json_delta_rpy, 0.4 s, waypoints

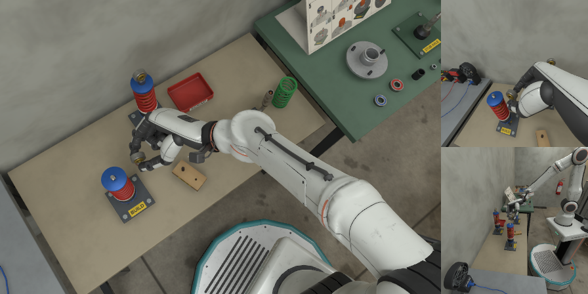R 576 -40 280, 24 64 -73, 94 -35 1, 4, tips 22 49 176, 23 85 178, 10 64 89, -15 61 80, -31 59 72. Camera 343 91 1092, 11 -31 -94, -82 -56 9

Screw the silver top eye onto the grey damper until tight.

{"arm": {"position": {"x": 18.3, "y": 60.6, "z": 39.9}, "rotation": {"roll": 0.1, "pitch": 0.1, "yaw": 9.0}, "grip": 0.00, "thumb": {"thumb_x": 2.1, "thumb_y": 18.3, "thumb_z": -5.6}, "index": {"index_x": 2.8, "index_y": -18.0, "index_z": -6.2}, "middle": {"middle_x": -0.3, "middle_y": -0.1, "middle_z": 0.2}, "ring": {"ring_x": -0.3, "ring_y": -0.1, "ring_z": 0.2}, "little": {"little_x": 0.7, "little_y": -0.2, "little_z": 0.4}}}
